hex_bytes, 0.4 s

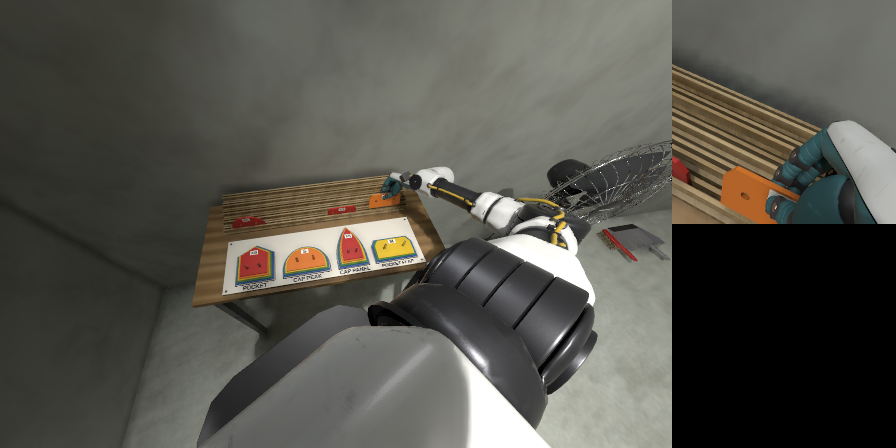R 187 644 584, -41 91 -6, -26 -5 96, 0, tips 17 40 123, 21 55 126, 4 52 124, -13 50 121, -27 50 109. Base. Head -37 55. Camera 727, 0 82 57, 100 0 0

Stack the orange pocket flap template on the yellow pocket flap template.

8616CB7C8B7F845958FFF800800800800800800800800800800800800800800800800800800800800
